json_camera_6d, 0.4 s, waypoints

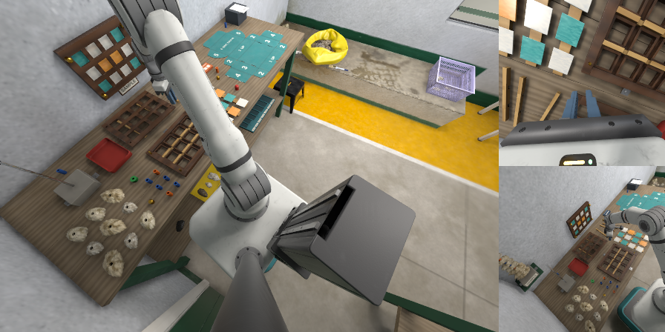R -356 -311 779, 0 42 91, -6 91 -42, 15. Base. Camera 1486, 0 -41 -91
{"arm": {"position": [-0.356, -0.311, 0.779], "rotation": [0.998, 0.058, -0.028, -0.065, 0.906, -0.419], "gripper": 0.015}, "base": [0.000, 0.000, 0.000]}

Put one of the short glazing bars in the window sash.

{"arm": {"position": [-0.401, -0.384, 0.803], "rotation": [0.824, 0.515, -0.237, -0.567, 0.747, -0.346], "gripper": 0.015}, "base": [0.000, 0.000, 0.000]}
